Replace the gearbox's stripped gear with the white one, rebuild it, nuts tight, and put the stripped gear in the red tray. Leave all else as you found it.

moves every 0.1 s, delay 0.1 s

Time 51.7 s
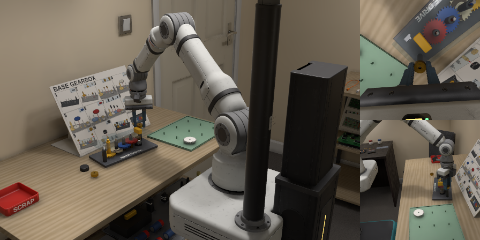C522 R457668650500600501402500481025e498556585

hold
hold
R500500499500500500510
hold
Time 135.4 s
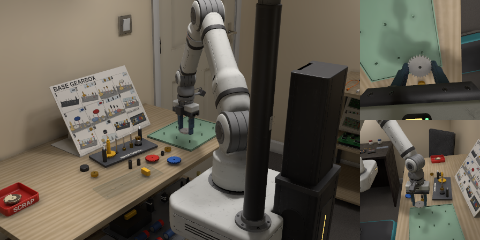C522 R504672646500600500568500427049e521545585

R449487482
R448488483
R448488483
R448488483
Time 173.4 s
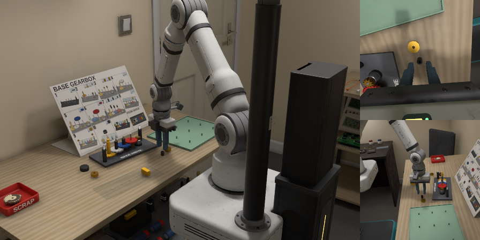C522 R482679621500600500568500427027e507543576

R500500500
hold
R500502500
R500511501
R501519501
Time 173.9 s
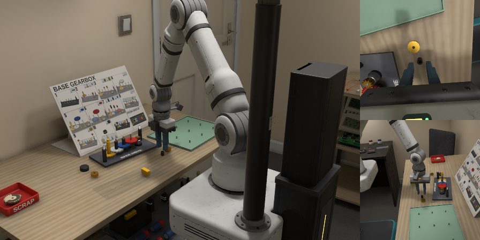C522 R482680621500600500568500427027e507543577

R501518500
R500510500
R500504500
hold
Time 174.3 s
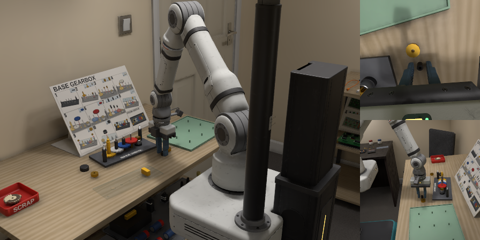C522 R482686621500600500568500427027e505547580

hold
R500499500500500500473
hold
hold
hold
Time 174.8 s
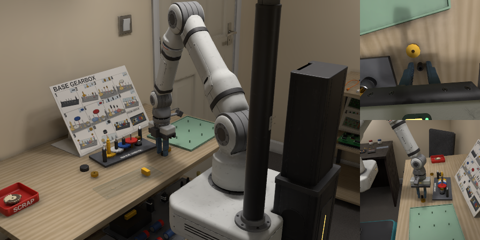C522 R482686622500600500568500427023e505547580

hold
hold
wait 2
R494494502
R487488504
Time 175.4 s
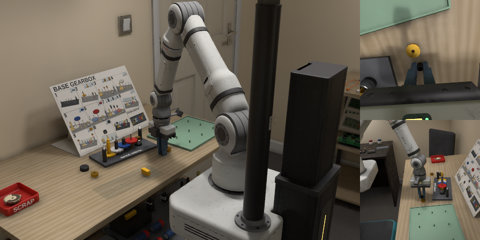C522 R482686622500600500568500426013e505547580

R477478508
R469470512
R464465514
R463465514
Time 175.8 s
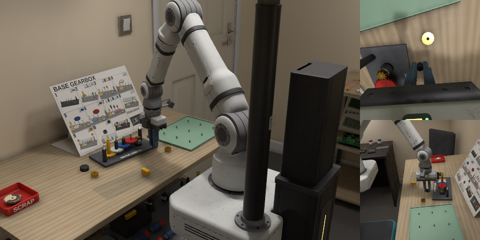C522 R471676625500600500568500426013e503545577

R464465514
R464467514
R468479513
R473493510
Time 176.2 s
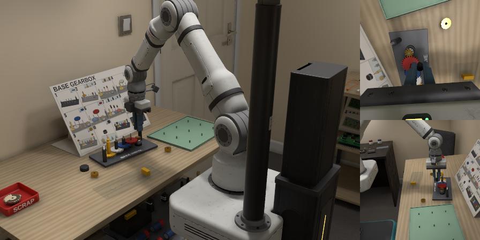C522 R456662631500600500568500427013e499544573

R484503506
R494505502
R500504500
hold
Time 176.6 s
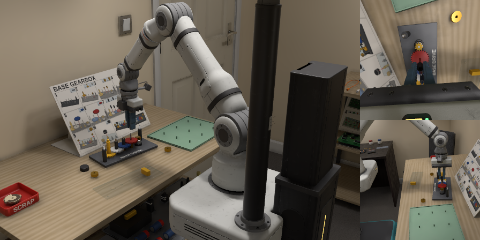C522 R451663633500600500568500427013e495547574

hold
hold
R498504498
R496509497
R497510498
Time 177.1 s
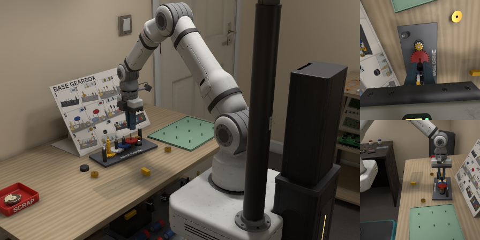C522 R450664633500600500568500427013e495548575

R499506500
R501505500
R501506500
R500505500
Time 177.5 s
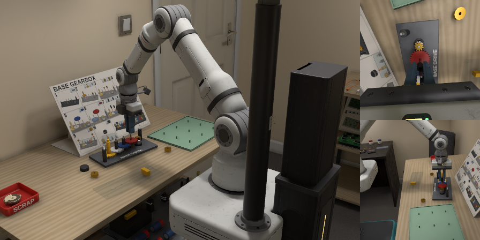C522 R450667632500600500568500427013e494549576

R500502500
hold
hold
R500509500
R500517500
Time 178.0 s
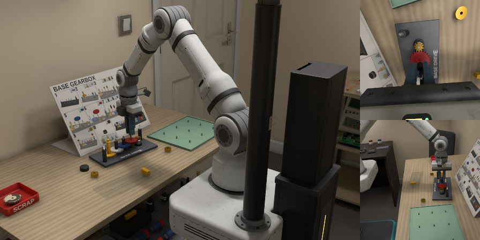C522 R450668632500600500568500427013e494550576

R500517500
R500509500
R500503499
R500501500
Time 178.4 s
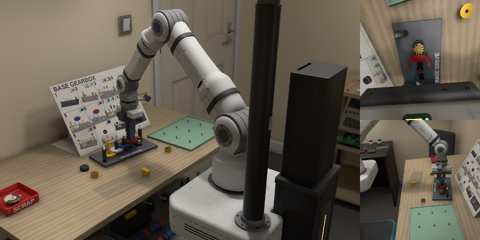C522 R450674632500600500568500427013e492553578

hold
hold
R500501500500500500510
hold
hold
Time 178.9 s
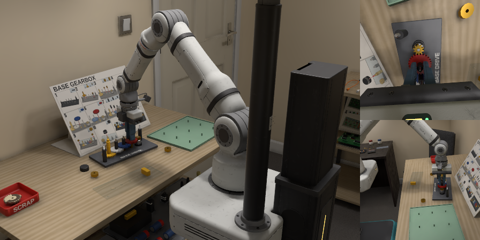C522 R450674632500600500568500427019e492553578

hold
R500494500
R500486500
R500477500
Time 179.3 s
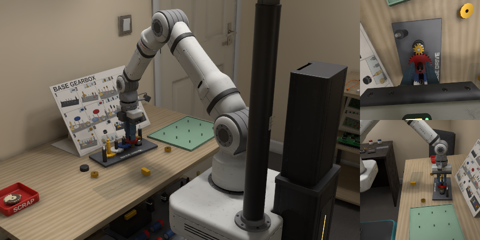C522 R449673632500600500568500427023e492553578

R501470499
R503472492500493500505
R509482477499480500500
R513497463499468500500
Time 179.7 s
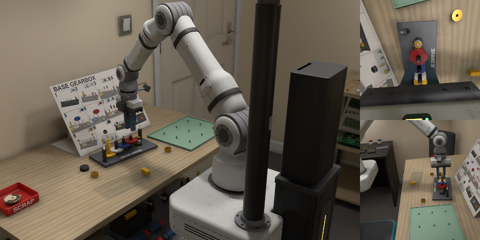C522 R450662630500600500573500432023e495547574

R515508456500461500500
R516515453500459500500
R517517452500458499500
R517517452500458499500
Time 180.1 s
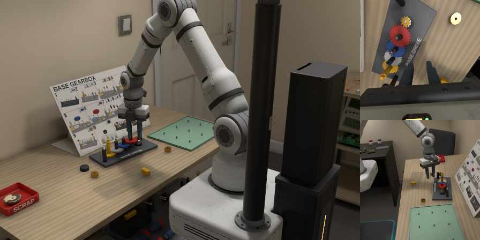C522 R457666612500600500598500480028e498539566

R517517452499458500500
R517517453499458500500
R517517454499459500500
R514514459499465500500
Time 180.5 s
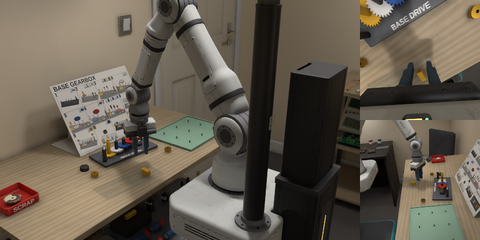C522 R464673592500600500592500540028e498535559

R511510470500474500500
R507506483500484500500
R503502493
hold
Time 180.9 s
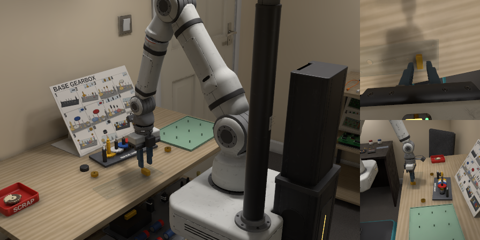C522 R468677581500600501573500568028e496534555

hold
R499504500
R500509500
R500515500
R500517500
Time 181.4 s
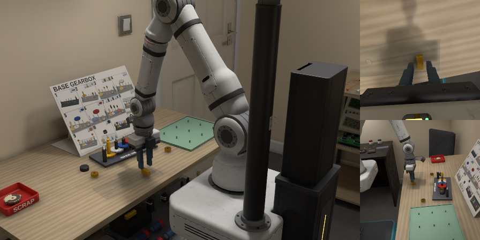C522 R468679581500600500573500568028e495535556

R500514500
R500509499
hold
hold
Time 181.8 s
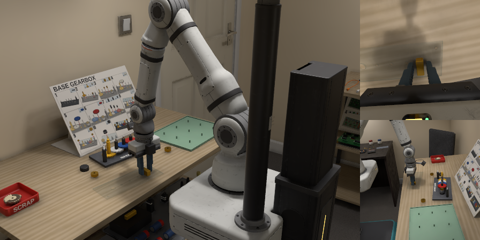C522 R468685581500600500574500568028e492539559

hold
R500500500500500500472
hold
hold
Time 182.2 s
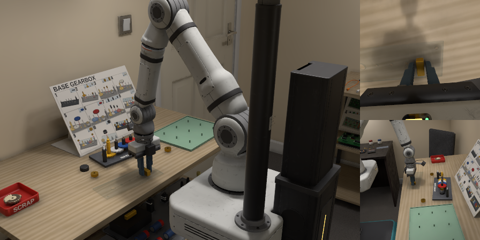C522 R468685581500600500574500568020e492539559

hold
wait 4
R501493500
R501485500
R500476500
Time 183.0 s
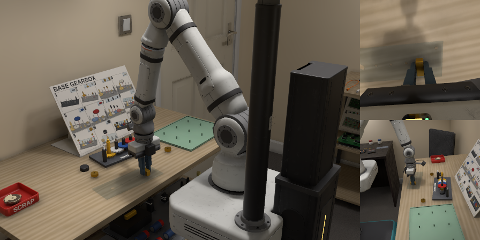C522 R468684581500600500573500568016e492539559

R499471502
R497469514
R495470527
R492475539
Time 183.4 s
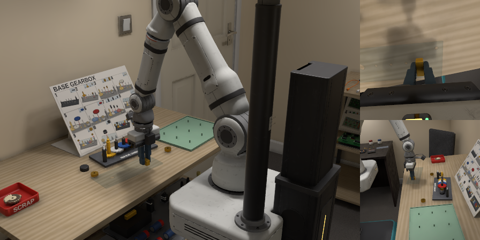C522 R467673583500600501573500568016e499532554

R490481546
R490484549
R490483549
R491482548
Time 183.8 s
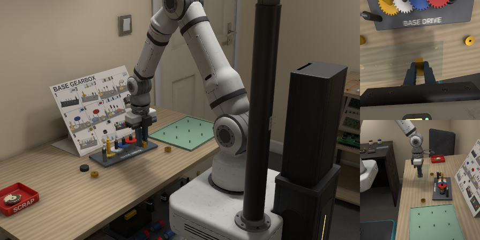C522 R464664601500600500573500568016e502533558

R490483549
R490484549
R490485548
R492494544
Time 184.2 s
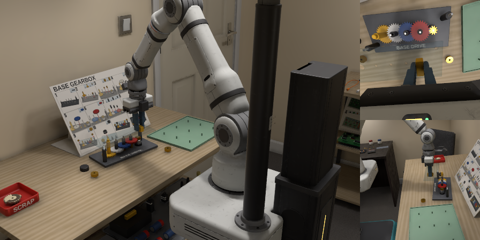C522 R460657621500600500573500568016e502537566

R493506538
R495516523
R498518508
R500511500
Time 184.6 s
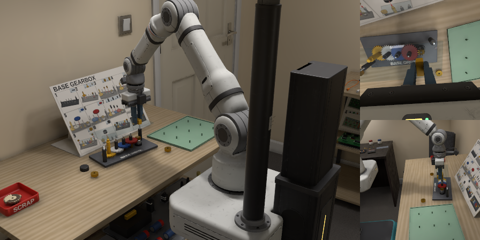C522 R457659637500600500573500568016e499545575

R500504499
hold
hold
hold
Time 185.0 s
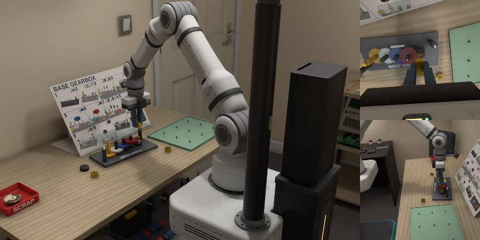C522 R456662637500600500573500568016e499547576

hold
R500501500
R500504501
R500506501
R500506500
R500505499
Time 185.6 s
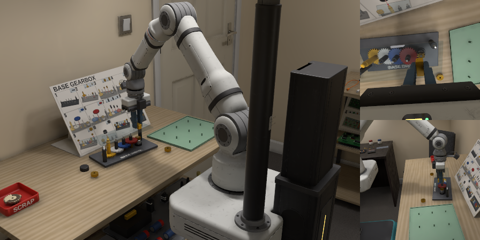C522 R456663637500600500573500568016e498547577

R500505499
R500503500
hold
hold
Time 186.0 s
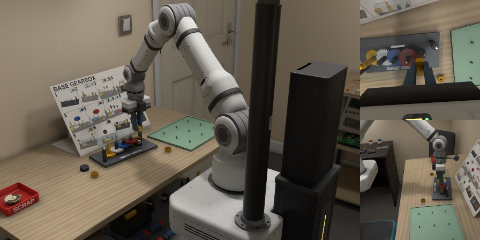C522 R456666637500600500573500568016e498548577

hold
hold
R500502500
R500505500
R500508500
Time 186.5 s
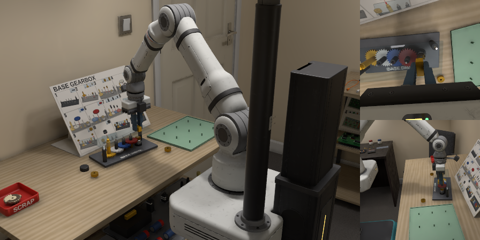C522 R456666637500600500573500568016e498549577

R500507499
R500504499
hold
hold
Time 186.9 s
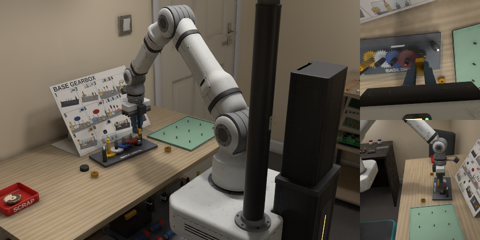C522 R456668637500600500573500568016e497550578

R500501500500500500510
hold
hold
hold
R500499500
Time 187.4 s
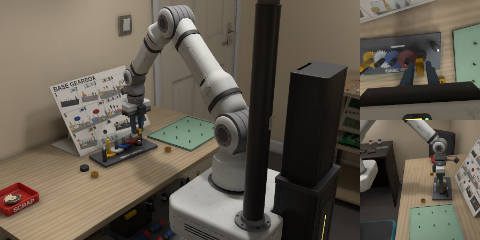C522 R456669637500600500573500568026e497550578

R500493500
R500485500
R500477500
R503474499500497500513
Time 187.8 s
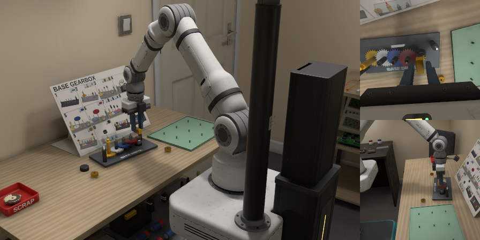C522 R456665637500600500573500568026e497549577

R515483497500483500500
R530497493499468500500
R541512491499457500500
R544521490500452500500
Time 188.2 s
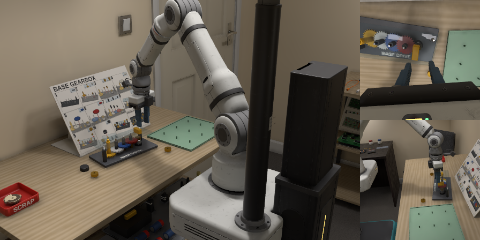C522 R464660635500600500549500587039e502543574

R545526489500450500500
R543527490500452500500
R535530492500461500500
R524532494500473499500
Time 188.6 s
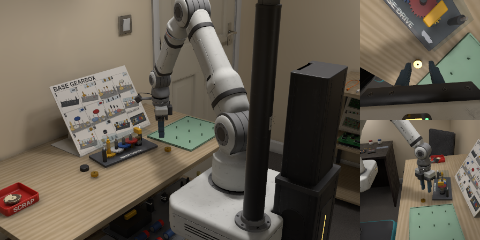C522 R483671631499600500483500599039e509542576

R512524497500485499500
R504513499
R501504499
hold
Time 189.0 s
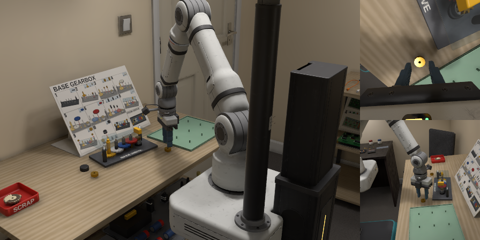C522 R487680630500600500465500594039e510545581

hold
hold
R500509500
R500518500
R499518500
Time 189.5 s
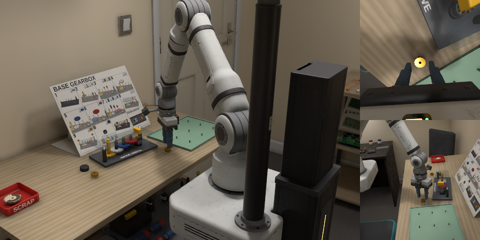C522 R487681630500600500465500594039e510546582

R499510500
R500504500
hold
hold
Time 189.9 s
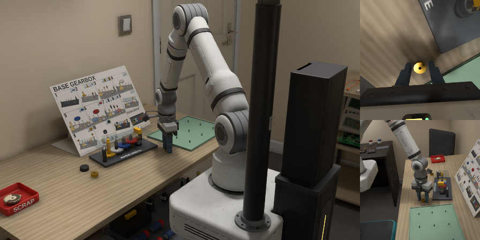C522 R487686630500600500465500594039e508549584

R500499500500500500462
hold
hold
hold
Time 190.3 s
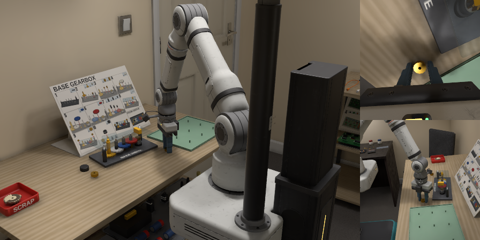C522 R487686630500600500465500594029e508549584

hold
hold
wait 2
R500491500
R500481500
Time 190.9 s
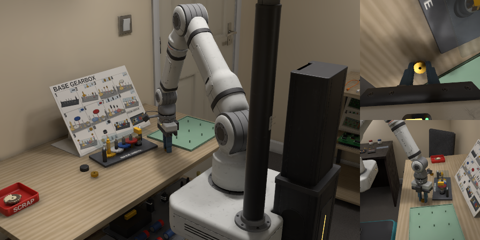C522 R487686630500600500465500594025e508549584

R500472500
R499467500500497500500
R488465507500483500500
R476466514500466500500
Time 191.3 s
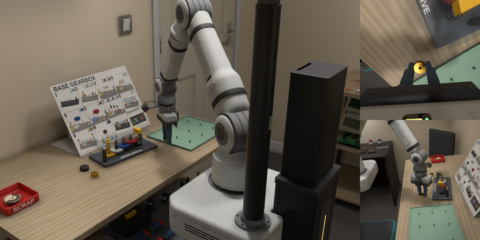C522 R486674630500600500461500592025e511543579

R466471520499451500500
R461476523499444500500
R460478524500441501500
R460481524500442501500
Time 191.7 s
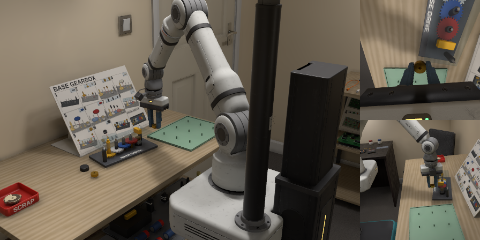C522 R472662638500600500411501545025e507543577

R465491521500448501500
R471504516500458500500
R484509509500475500500
R494507503
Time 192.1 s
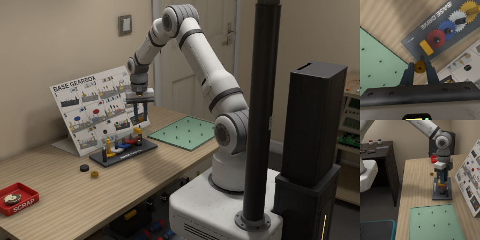C522 R458660646501600500402501478025e500550580

R500503501
hold
hold
hold
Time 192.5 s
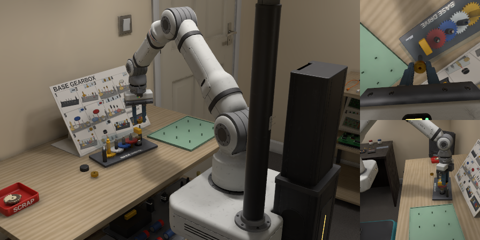C522 R458662647500600500403500475025e499552581

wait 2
R499504505
R498508510
R498509509
R499506504
